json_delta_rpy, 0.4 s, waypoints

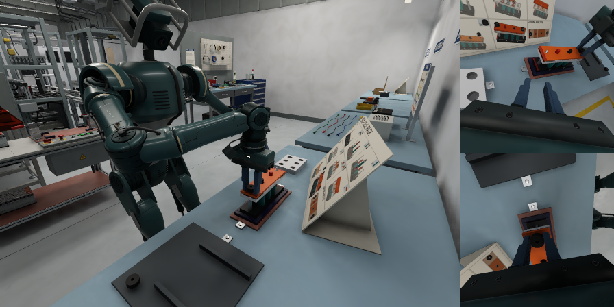R 525 -146 102, 0 0 -100, -99 16 0, 26. L 460 126 123, 55 -59 -60, -61 -77 19, 28. Base. Camera 714 -645 428, -42 82 -38, 89 46 1

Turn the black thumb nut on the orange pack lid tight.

{"right": {"position": {"x": -0.2, "y": 1.0, "z": 0.0}, "rotation": {"roll": -0.2, "pitch": 0.5, "yaw": -10.2}, "grip": 0.38}, "left": {"position": {"x": -0.3, "y": 0.1, "z": 0.3}}, "base": {"forward": -0.1, "left": 0.2, "turn_left": 0.0}}
